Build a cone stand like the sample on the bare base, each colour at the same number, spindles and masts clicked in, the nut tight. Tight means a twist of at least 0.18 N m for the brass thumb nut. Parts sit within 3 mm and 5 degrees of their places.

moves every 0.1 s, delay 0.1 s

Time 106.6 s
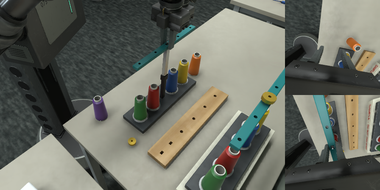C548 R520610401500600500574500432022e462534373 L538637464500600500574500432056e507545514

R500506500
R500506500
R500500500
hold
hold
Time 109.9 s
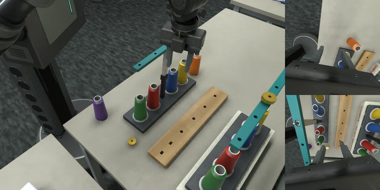C548 R526612373500600500591500458047e461535365 L538637464500600500574500432056e507545514

R485541464500488499500e495521451
R477541468500487500500e490521450
R469539474500487500500e486519451
R463537481499487500500e481517453
R460535485500487500500
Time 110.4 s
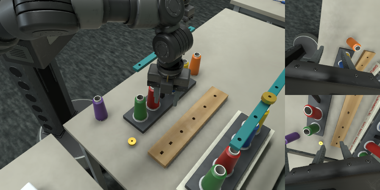C548 R515633357500600500598500480047e458545342 L538637464499600500574500432056e507545514

R459536488500487500500e480521459
R460538489500488500500e482524463
R463542490500488500500
R469545491500487500500e491532475
R475547494500487500500e495537479
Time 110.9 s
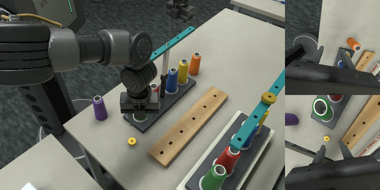C548 R496653351501600500600499502047e449556322 L538637464500600500574500432056e507545514

R483543496500490500500
R491533498500492500500
R497520499500495500500
R499508500
hold
